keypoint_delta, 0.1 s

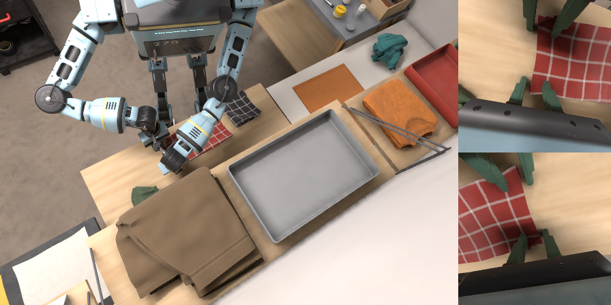R -168 1213 477, 14 98 -13, -84 5 -53, 33. L -106 1213 394, -8 97 23, 84 -6 54, 32. Base. Camera 1988, 10 93 35, 99 -10 0

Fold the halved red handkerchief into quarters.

R500503500492500495508500505 L500503500493500495508499505 B500500500
